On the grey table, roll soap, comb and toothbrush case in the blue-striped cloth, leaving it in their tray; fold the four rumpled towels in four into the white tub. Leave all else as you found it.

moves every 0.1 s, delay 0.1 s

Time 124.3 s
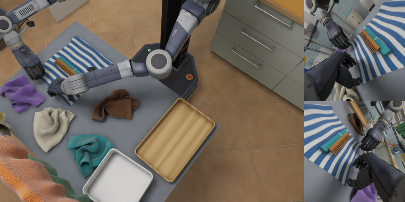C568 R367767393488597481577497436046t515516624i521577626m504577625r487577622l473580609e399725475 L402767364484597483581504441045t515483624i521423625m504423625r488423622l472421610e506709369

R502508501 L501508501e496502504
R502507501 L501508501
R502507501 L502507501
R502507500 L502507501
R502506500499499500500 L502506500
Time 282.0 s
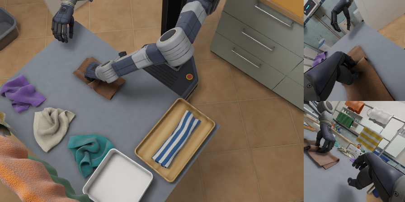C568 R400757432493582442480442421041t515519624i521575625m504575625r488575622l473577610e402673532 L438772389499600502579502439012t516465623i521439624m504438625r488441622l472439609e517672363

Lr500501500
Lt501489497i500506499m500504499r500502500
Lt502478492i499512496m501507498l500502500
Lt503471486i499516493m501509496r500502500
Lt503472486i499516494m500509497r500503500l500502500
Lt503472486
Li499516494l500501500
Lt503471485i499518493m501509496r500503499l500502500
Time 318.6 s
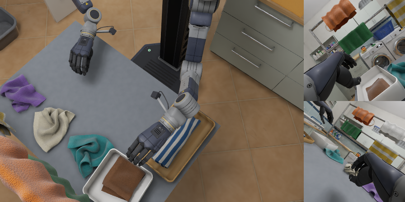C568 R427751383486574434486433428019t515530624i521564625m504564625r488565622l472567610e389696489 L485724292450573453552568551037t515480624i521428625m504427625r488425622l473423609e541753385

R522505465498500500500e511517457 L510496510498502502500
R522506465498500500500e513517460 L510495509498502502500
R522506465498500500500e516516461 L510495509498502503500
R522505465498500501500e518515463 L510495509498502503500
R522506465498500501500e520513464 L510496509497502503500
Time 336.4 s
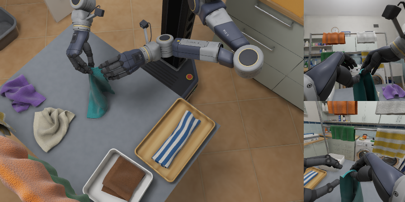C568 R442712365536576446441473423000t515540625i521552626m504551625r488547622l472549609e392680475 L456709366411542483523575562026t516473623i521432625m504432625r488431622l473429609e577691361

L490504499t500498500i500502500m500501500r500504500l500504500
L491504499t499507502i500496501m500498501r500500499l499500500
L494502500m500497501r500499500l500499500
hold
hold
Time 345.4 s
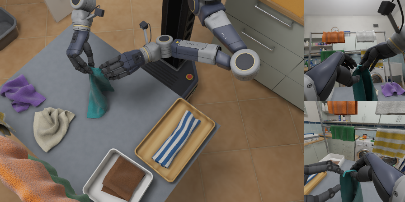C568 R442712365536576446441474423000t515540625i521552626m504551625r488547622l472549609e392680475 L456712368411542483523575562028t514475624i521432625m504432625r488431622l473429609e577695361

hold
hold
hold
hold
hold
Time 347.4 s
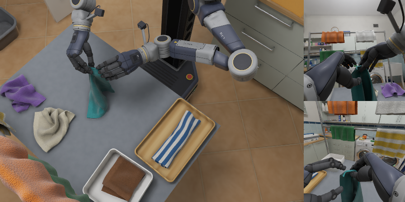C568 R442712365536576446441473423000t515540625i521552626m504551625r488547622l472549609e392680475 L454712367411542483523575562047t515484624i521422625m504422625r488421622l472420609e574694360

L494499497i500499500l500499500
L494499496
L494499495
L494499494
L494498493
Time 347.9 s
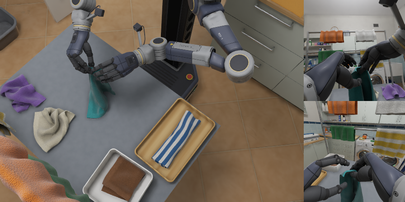C568 R442712365536576446441474423000t515540625i521552626m504551625r488547622l472549609e392680475 L450712364411542483523575562050t515486624i521421625m504421625r488420622l472418609e571694359

L494497493e495494498
L495497494
L498496496
L501494498
L502492499
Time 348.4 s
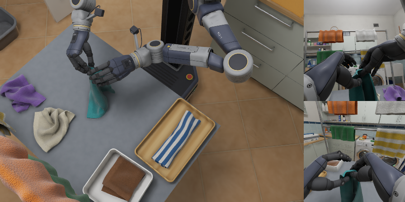C568 R442712365536576446441473423000t515540625i521552626m504551625r488547622l472549609e392680475 L448710361411542483524575562050t515486624i521421625m504421625r488420622l472418609e570692358

L502492500
L502495501
hold
hold
hold
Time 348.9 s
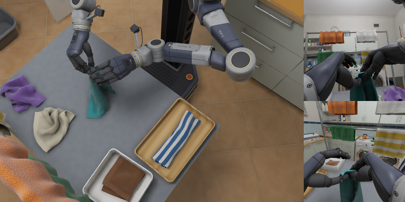C568 R442712365536576446441474423000t515540625i521552626m504551625r488547622l472549609e392680475 L449708360411542483523575562050t515486624i521421625m504421625r488420622l472418609e571690358

hold
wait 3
L501501502t500495500i500505500m500505500r500505500l500505500
L501502504
L501502504t500495500i500505500m500505500r500505500l500504500
L502502504t500496500i500505500m500505500r500505500l500505500
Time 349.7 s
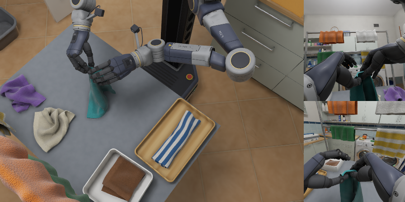C568 R442712365536576446441474423000t515540625i521552626m504551625r488547622l472549609e392680475 L449709361411542483523575562043t515482624i521424625m504425625r488424622l472422609e571691358

L502502504t500496500i500505500m500505500r500506500
L502503504t500496500i500505500m500505500r500506500l500505500
L501503504t500496500i500505500m500505500r500506500l500505500
L501502504t500495500i500505500m500505500r500506500l500505500
L501502505t500495500i500505500m500505500r500506500l500505500
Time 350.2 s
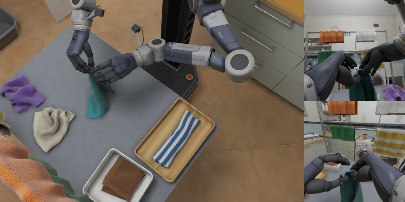C568 R442712365536576446441474423000t515540625i521552626m504551625r488547622l472549609e392680475 L449710363411542483523575562029t515477625i521432625m504432625r488433622l472429609e571693358

L502502504t500495500i500505500m500505500r500506500l500505500e499498499
Lt500495500i500505500m500505500r500506500l500505500e497497500
L501500502t500495500i500506500m500505500r500506500l500506500
Lt500495500i500506500m500505500r500506500l500506500
L500500501t500495500i500506500m500506500r500506500l501506500
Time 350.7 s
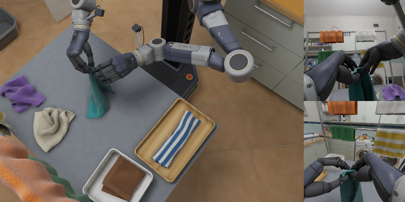C568 R442712365536576446441473423000t515540625i521552626m504551625r488547622l472549609e392680475 L450711364411542483523575562014t515469625i521440626m504440626r488442622l472437609e571693358

Lt499495500i500506500m500506500r500506500l501506500
Lt499495500i500506500m500506500r500506499l500506500
Lt500494500i500507499m500506500r500505499l500506500
Lt500493499i500507498m500506499l500506500
Lt500491499
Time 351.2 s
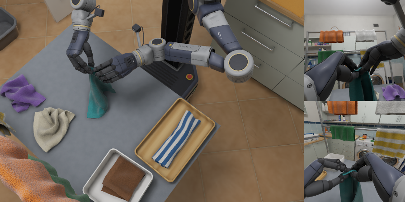C568 R442712365536576446441474423000t515540625i521552626m504551625r488547622l472549609e392680475 L450711364411542483523575562001t515464625i521447626m504448626r488451621l472447610e571693358

Lt500492498i499506498m501504498
Rt504530486 Lt502481493i498512495m501506496
R499498502t502519491i499491496m500500498r499506501l498506501 Lt503471488i498518493m501510495
R498497503t501497498i500510501m500511500r499516501l498518502 Lt504467484i498520491m501511494
R497496503t500481500i499519500m500522500r499524500l500525500 Lt504468485
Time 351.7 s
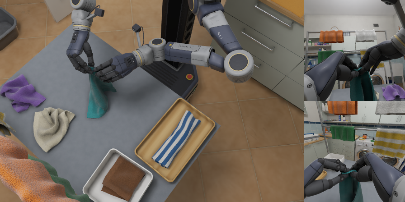C568 R442712365536576446441474423000t515540625i522553626m504551625r487549622l472550609e392680476 L450711364411542483523575562000t514462625i519448626m503449626r488453621l472451610e571693358

R497496503t501477500i499518499m500520500r500518500 Le502503500
Rt500479500i499514498m500513500r501508499l502509499 Le506519503
Rt500492500i500506499m500504500r501505499l501504499 Le510534506
Rt500499500 Le510541509
Rt500502500 Le508542512
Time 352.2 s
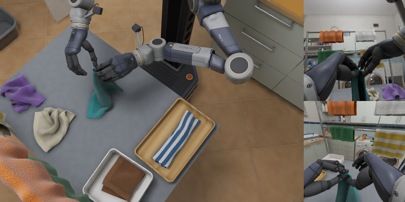C568 R441711366536576446441473423043t515517624i521574625m504574625r487572622l472575609e391679477 L450711364411542483523575562000t516460625i522448626m503449626r488453621l472451610e573701360

Rt500502500l500501500 Le506541514
Le504540516
Le502539517
Le499537518
Le497535519
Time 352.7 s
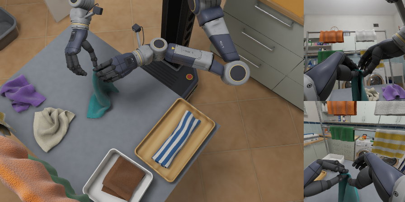C568 R441711366536576446441474423041t515519624i521574625m504574625r487574621l472577609e391679477 L450711364411542483524575562000t516460625i522448626m503449626r488453621l472451610e576723367

Le496533520
Le494531521
Le493527520
R499498503 L501499501e495516512
R497496504 L501498501e498505503
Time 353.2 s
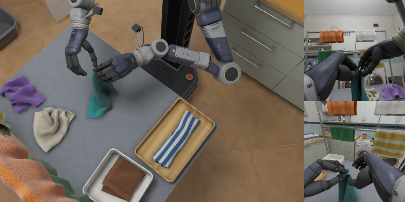C568 R441711366536576446441473423041t515519624i521574625m504574625r487574621l472577609e391679477 L450711364411542483524575562000t516460625i522448626m503449626r488453621l472451610e574740378

R496492507 L502495501e499497497
R494489511 L502492501e499494494
R491488514500500499500 L503489501501498500500e497493492
R490489516500500497500e497502520 L503487501503496500500e493493491
R489494516499501496500e494519520 L503487501506493500500
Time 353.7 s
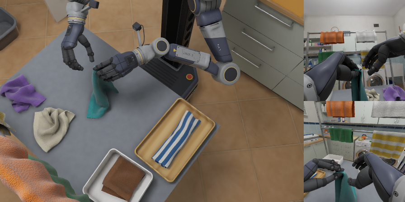C568 R438707370536576446441474424041t515519624i521574625m504574625r487574621l472577609e391676483 L451708363411542482523575562000t516460625i522448626m503449626r488453621l472451610e573739377

R488500514498501494500 L503488501509490500500
R489504512498501493500 L503489500510488501500
R490506511498501492500 L503490501510487501500
R491507511498501492500 L503490501510487501500
R492507511498501493500 L502490501510487500500
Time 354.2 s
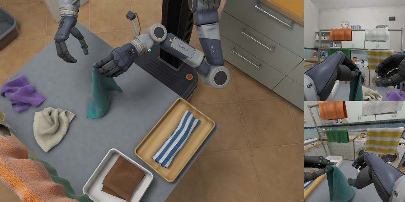C568 R432707377543570443437479425041t515519624i521574625m504574625r487574621l472577609e389685494 L452702363415545473509564576000t516460625i522448626m503449626r488453621l472451610e560739372

R492507510498501493500 L502490501510487500500e459489489
R491507510498501493500 L502490501510487501500e459486490
R491508510498500493500 L503490500511487501500e459485493
R491508510498500492500 L503490500511487500500
R492509510497501491500e504512517 L503489500510487501500
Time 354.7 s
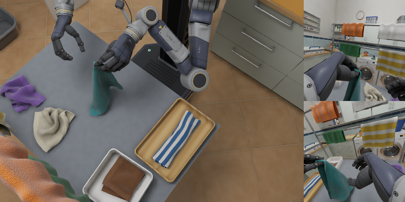C568 R427711382552561440433485427041t515519624i521574625m504574625r487574621l472577609e389694504 L453697363422550463489547587000t515460625i522448626m503449626r488453621l472451610e539734367

R492510510497500491500e504511519 L502488501510487501500
R493512510497499492500e505511516 L502485501509488502500e452505522
R494513509497499491500e505510515 L502484501508489502500e440529551
R496515508496498490500e505507513 L502487500508489501500e439529565
R495519508494497489500e507517513 L503487499508488501500e446512561
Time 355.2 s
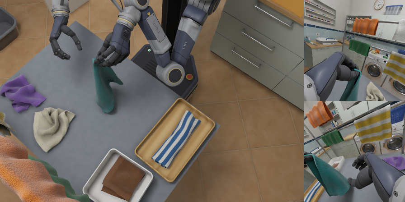C568 R423716387561548438432493427041t515519624i521574625m504574625r487574621l472577609e392700514 L454690363429555456468530590000t515460625i522448626m503449627r488453621l472451610e513734377

R495523507493497488500 L504485498507488501500e456497550
R496525506493496487500 L504482498506489502500e465488537
R500525505493495487500 L503481498505490503500e472483528
R502523504492495488500 L503481499504491503500e476482524
R502518503494496492500 L503485499503494502500e483486516
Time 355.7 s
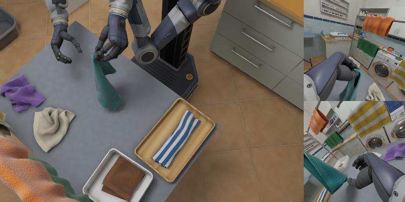C568 R420728390574524438436499423041t515519624i521574625m504574625r487574621l472577609e403728520 L455682362436560452450516585000t515460625i522448626m503449627r488453621l472451610e490732401

R502508502497498496500 L503492500501497501500e493493507
hold
hold
R501500500
hold
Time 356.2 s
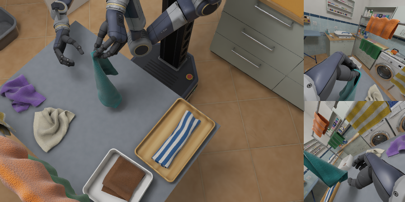C568 R421732391578514439439500421041t515519624i521574625m504574625r487574621l472577609e412741518 L456678362438560450445513583000t515460625i522449626m503449627r488453621l472451610e485728405

hold
R502499500 L502500500
hold
hold
R502500500 L502499500
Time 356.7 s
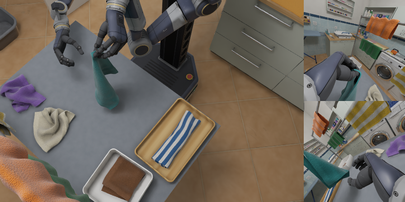C568 R421733391578514439439500421041t515519624i521574625m504574625r487574621l472577609e412740518 L456679362438560449445513583000t515460625i522449626m503449627r488453621l472451610e485728405

hold
hold
hold
hold
hold
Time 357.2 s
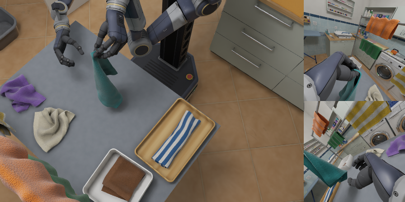C568 R421733391578514439439500421041t515519624i521574625m504574625r487574621l472577609e412741518 L456678362438560449445513583000t515460625i522449626m503449627r488453621l472451610e485728405

hold
hold
hold
hold
hold
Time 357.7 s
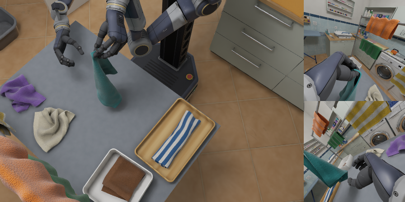C568 R421733391578514439439500421041t515519624i521574625m504574625r487574621l472577609e412741518 L456678362438560449445513583000t515460625i522449626m503449627r488453621l472451610e485728405

hold
hold
hold
hold
R499499500500497500500 L503499495498507501500e502506502
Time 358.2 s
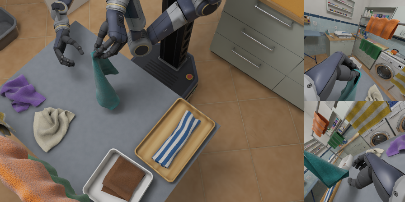C568 R421733391578514439439500421041t515519624i521574625m504574625r487574621l472577609e412741518 L456678362438560449445513583000t515460625i522449626m503449627r488453621l472451610e485728405

R497499499500493500500 L505498491496513501500e505510501
R497500499500492500500 L506498490495515501500e509511495
R497500499499493500500 L505498489494516502500e511511492
R497499500499493500500 L505498490494516502500
R497499500500493500500 L505497491495516501500
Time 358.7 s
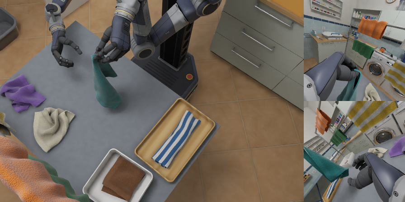C568 R419733391584514448447500415041t515519624i521574625m504574625r487574621l472577609e411741514 L457678358427556460464518591000t515460625i522449626m503449626r488453621l472451610e489732404

R496499499500493500500 L505497492495516501500
R497499499500493499500 L505498493494516501500
R498499499500493499500 L505498494494515500500
R498499498499493500500 L504498495494515499500
R498500498499494500500 L504498497493516499500
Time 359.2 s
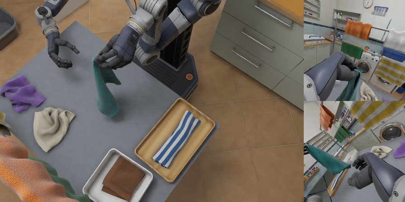C568 R417733391590513459459500409041t515519624i521574625m504574625r487574621l472577609e407740508 L458677354418552478492528596000t515460625i522449626m503449626r488453621l472451610e493735399

R497500498500494500500 L504498498493516499500
R498499498500494499500 L504498498494515499500
R498499498500494499500 L503498499494515499500
R498500498500494500500 L503498500493515498500
R498499498500494500500 L503498500493515498500
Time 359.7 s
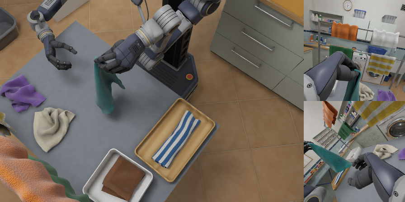C568 R415733390595511470470500405041t515519624i521574625m504574625r487574621l472577609e404738502 L459676353415553496520539590000t515460625i522449626m503449626r488453621l472451610e496735394

R499499498500494499500e493492488 L503498500493515498500
R499499498500495500500 L503498501493515498500
R499500498500495500500 L503498502493515498500
R499499498500494499500 L503498503493515498500
R500499498499494499500 L502498504493515498500
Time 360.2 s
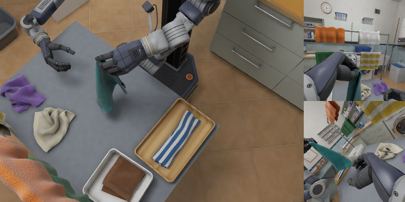C568 R414733389598511481481500402041t515519624i521574625m504574625r487574621l472577609e401734495 L460675354419557512546549574000t515460625i522449626m503450626r488453621l472451610e499732387

R500500498499495500500 L502498505493515498500
R500499498500495500500 L502499506493515499500e508496489
R500499498500495500500 L501499507493516499500e512498487
R500499498500495500500 L500499507493516499500e514498486
R500499498500495500500 L500498507493515500500e514498487
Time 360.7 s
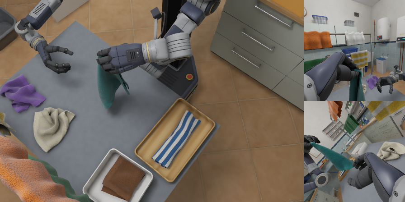C568 R413733388599510491491500400041t515519624i521574625m504574625r487574621l472577609e400731488 L460675357427563527566556550000t515460625i522449626m503450626r488453621l472451610e502729381

R501499498500496500500 L500498508493515500500e513498488
R502499498500496499500 L500499510494515500500e513497488
R501499499500496499500e502499485 L500499511494516500500e511496489
R501499499500496500500e503500484 L499499511494516500500e510495490
R502500498500496500500 L499499512494515500500e509494490
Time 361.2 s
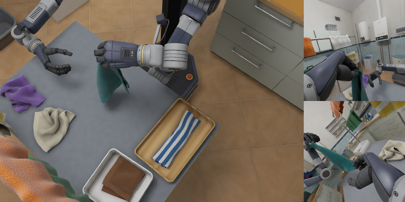C568 R413732387600509499499500400041t515519624i521574625m504574625r487574621l472577609e399729482 L460675362437568539577560522000t515459625i522449626m503450626r488453621l472451610e509727375

R502500498500496500500 L499499512494515500500e508494491
R502499499500496500500 L498499513494516501500e507493492
R501499499500496500500 L498498514494516501500e507493492
R502499499500496500500 L498499515494516501500e506492492
R502499499500496500500 L498499515494515501500e505491493
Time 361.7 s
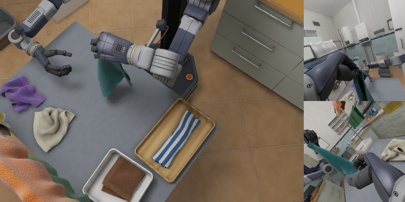C568 R413733386599508507507500400041t515519624i521574625m504574625r487574621l472577609e400727475 L459675369450573547579561491000t515459625i522449626m503450625r488453621l472451610e514724370

R502499498500496500500 L498499515494515501500e503490494
R503499499500496500500 L498499515495516501500e502489494
R503499499500497500500 L497499515495516501500e501488494
R502499499500497500500 L497499516494516501500e500486494
R502499499500496500500 L498499516494516501500e500485494
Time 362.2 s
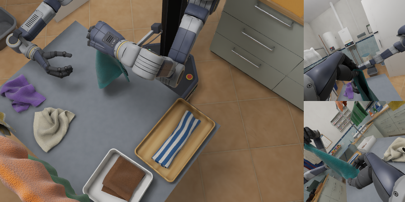C568 R414733385599508514514500401041t515519624i521574625m504574625r487574621l472577609e400725469 L458675377464577552571559462000t515459625i522449626m503450625r488453621l472451610e516718366

R503500499500496500500 L498499516494515501500e499485495
R503500499500496500500 L498499515494515501500e498484496
R502499499500497500500 L498498515495514501500e497484497
R502499499500498500500 L499499510497509500500e498489498
hold
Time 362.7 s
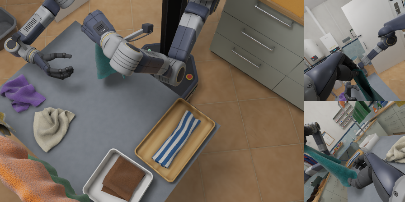C568 R414733384598508520520500402041t515519624i521574625m504574625r487574621l472577609e402721463 L456675385477583551555554437000t515459625i522449626m503450625r488453621l472451610e515710364

hold
hold
hold
R501499502
R502499503
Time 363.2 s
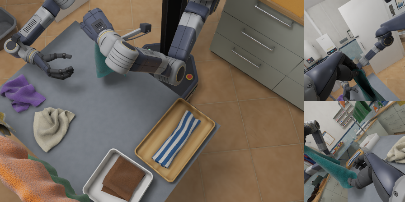C568 R415733384597508521521500402041t515519624i521574625m504574625r487574621l472577609e402721462 L456675386479583551554554435000t515459625i522449626m503450625r488453621l472451610e515709364

hold
hold
R501499501
hold
hold
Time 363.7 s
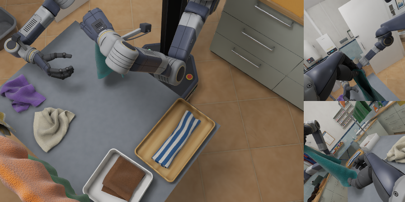C568 R415733384597508521521500402041t515519624i521574625m504574625r487574621l472577609e402721462 L456675386479583551554554435000t515459625i522449626m503450625r488453621l472451610e515709364

hold
hold
hold
hold
hold
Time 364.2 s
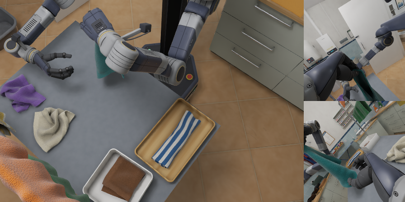C568 R415733384597508521521500402041t515519624i521574625m504574625r487574621l472577609e402721462 L456675386479583551554554435000t515459625i522449626m503450625r488453621l472451610e515709364

hold
hold
hold
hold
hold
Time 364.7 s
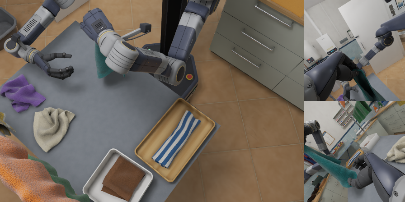C568 R415733384597508521521500402041t515519624i521574625m504574625r487574621l472577609e402721462 L456675386479583551554554435000t515459625i522449626m503450625r488453621l472451610e515709364

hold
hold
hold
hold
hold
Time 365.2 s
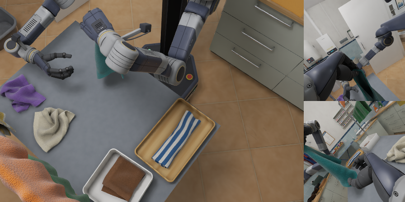C568 R415733384597508521521500402041t515519624i521574625m504574625r487574621l472577609e402721462 L456675386479583551554554435000t515459625i522449626m503450625r488453621l472451610e515709364

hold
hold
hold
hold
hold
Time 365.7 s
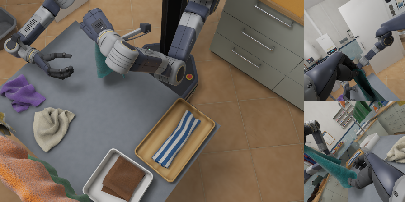C568 R415733384597508521521500402041t515519624i521574625m504574625r487574621l472577609e402721462 L456675386479583551554554435000t515459625i522449626m503450625r488453621l472451610e515709364

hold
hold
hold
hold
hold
